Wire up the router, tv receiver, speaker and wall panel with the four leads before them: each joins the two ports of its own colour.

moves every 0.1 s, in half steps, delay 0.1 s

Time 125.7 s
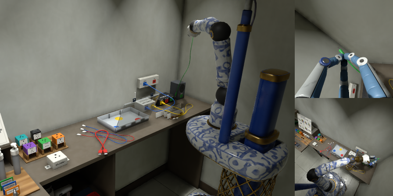C521 R579553710513524596523594473000t500494648i507504648m494504648e587535570

hold
hold
hold
hold
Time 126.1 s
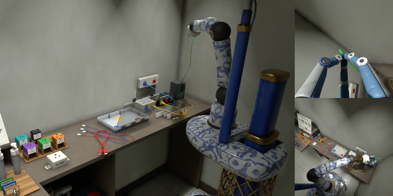C521 R579553710513524596523594473000t500494648i507504648m494504648e587535570

hold
hold
hold
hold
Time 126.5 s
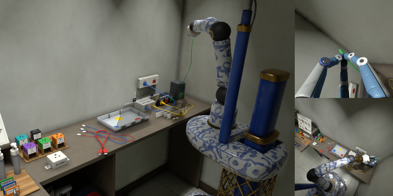C521 R579553710513524596523594473000t500494648i507504648m494504648e587535570

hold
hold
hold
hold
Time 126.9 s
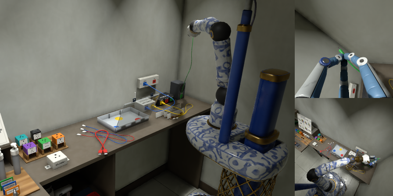C521 R579553710513524596523594473000t500494648i507504648m494504648e587535570

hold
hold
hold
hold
